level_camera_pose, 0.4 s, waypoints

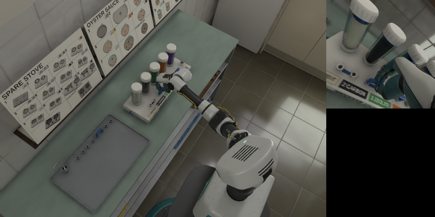R 95 1404 963, -3 100 1, -81 -3 59, 5, tips 15 34 124, 24 54 125, 7 55 124, -10 43 56, -22 42 51. Base. Camera 1485, 6 86 51, 100 -8 0
R524851491497600501419497559005t500500500i500500500m500500500r500500500l500500500 B500500500

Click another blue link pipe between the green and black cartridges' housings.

R524850491498600500419498559000t504525490i498490496m498490495l501499501
